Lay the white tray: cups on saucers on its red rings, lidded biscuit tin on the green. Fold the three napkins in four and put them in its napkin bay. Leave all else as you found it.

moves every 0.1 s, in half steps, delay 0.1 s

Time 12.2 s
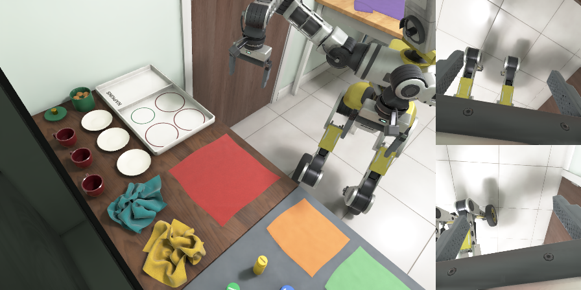C550 R533648450500600500416500554110e562607515 L611648381500600500415500553110e682604370

hold
R500496500 L500496500
R500484500e500484500 L500484500e500484500
R500468500e500466500 L500466500e500466500
R500454500e500456500 L500454500e500456500
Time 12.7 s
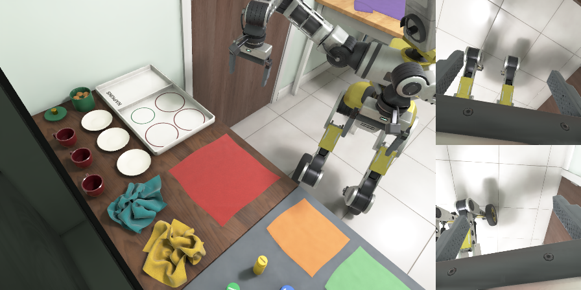C550 R533645450500600500416500554110e562605515 L611645381500600500416500553110e682602370

R500446500e502452499 L500448500e500454503
R500452500e502454499 L500452500e500456503
R500458500e500458500 L500458500e500458500
R500460500e500458500 L500460500e500458500
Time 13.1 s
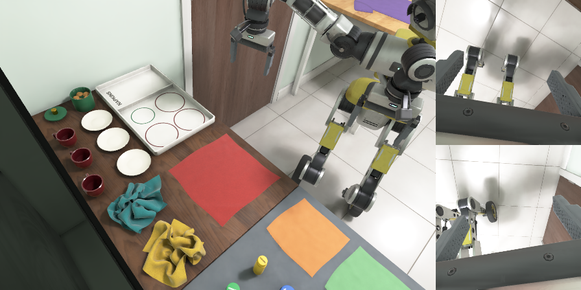C550 R533634450500600500416500554110e562595515 L611635381500600500415500553110e681592371

R500460500e500460500 L500460500e500460500
R500462500e500462500 L500462500e500462500
R500464500e498462501 L500464500e500462500
R500472500e497466502 L500472500e500464497
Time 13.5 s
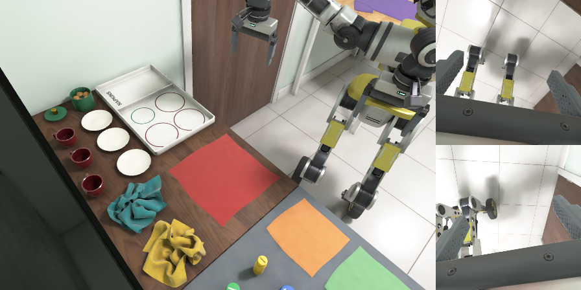C550 R533625450500600500416500554110e562586515 L611626381500600500415500553110e681583371

R500486500e497480502 L500486500e502478496
hold
hold
hold
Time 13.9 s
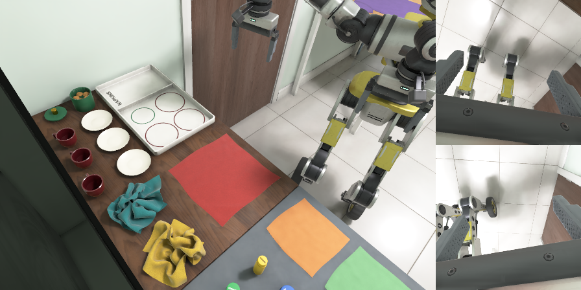C550 R533623450500600500416500554110e562582515 L611623381500600500415500553110e682578370

hold
hold
L498500501
L496500505504498502500
L493502513509494506500
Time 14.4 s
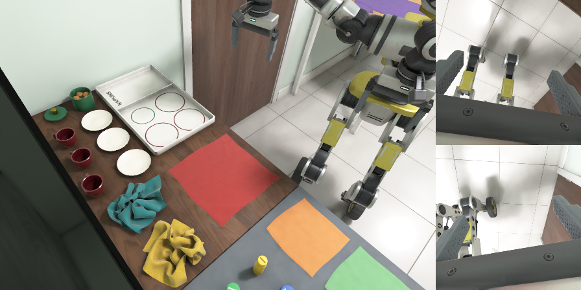C550 R533623450500600500416500554110e562582515 L611623381500600500415500553110e681579370

L489502521514492509500
L485500529520490513500e507504492
L480498536525486513500e510504493
L476494544531482514500e508508491
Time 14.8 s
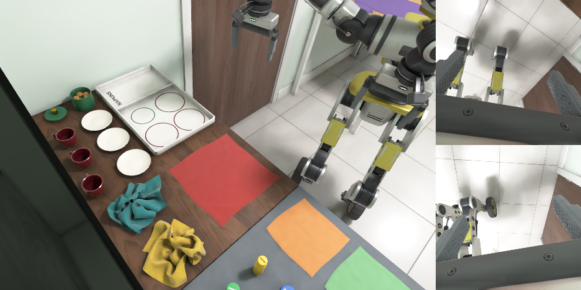C550 R533623450500600500416500554110e562582515 L608623386493599510413489548110e683580369

L470488550539478515500e510512487
L467478553546472518500e513514485
L467468556551468517500e517516482
L465456557557466515500e517520482
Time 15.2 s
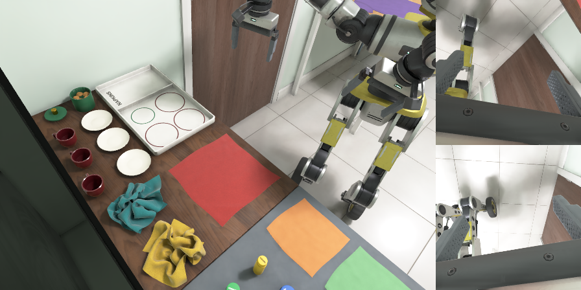C550 R533623450500600500416500554110e562582515 L602621396478591535409468526110e685582366

L463442551564462511500e518520481
L462430542572458508500e518522481
L462416529579454505500e523524480
L463408514584452501500e527526479
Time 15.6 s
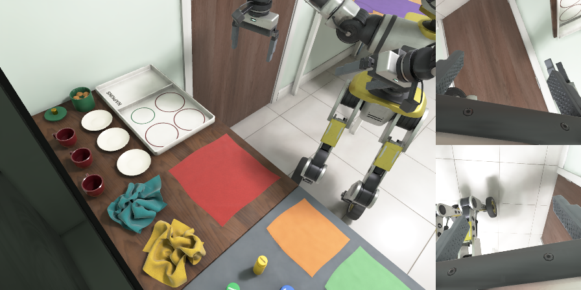C550 R533623450500600500416500554110e562581515 L594609407456564563411458481110e688586363

L465400494590452496500e527528479
L467398470597452491500e527530479
L470402445603452487500e528530481
L475412418608454483500e529530483
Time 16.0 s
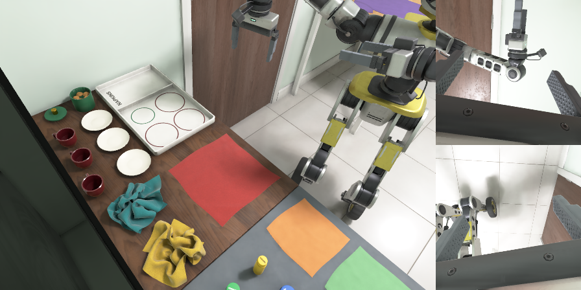C550 R533623450500600500416500554110e562582515 L586587406431519570428492431110e694592358

L481428396613456479500e532532483
L489446380614458478500e533530484
L499470370616460477500
L509496367615460475500
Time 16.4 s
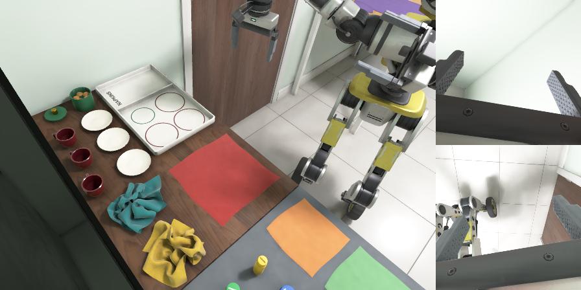C550 R533623450500600500416500554110e562582515 L582571385411481541457562434110e701598355

L521518373609462475500
L534540386606462474500
L545560400604462471500e544512494
L555580417600464469500
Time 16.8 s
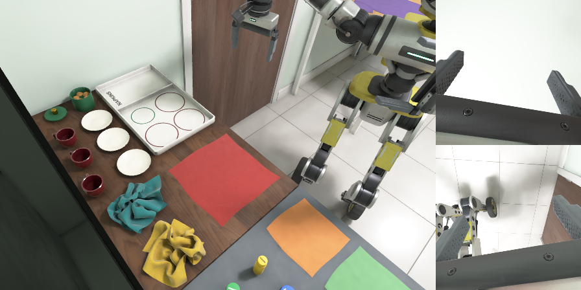C550 R533623450500600500416500554110e562582515 L587574357401484495484599498110e711602353

L565596437596466467500
L575606460590464466500
L583610484585464463500
L592610502578466460500
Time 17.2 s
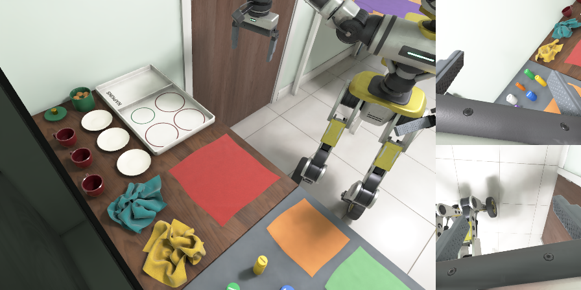C550 R533623450500600500416500554110e562582515 L601594343407521470496577564110e721604352

L600604519571468458500
L607594531563470457500e538502506
L610580542553472454500e535502506
L613566549546474455500e536500508
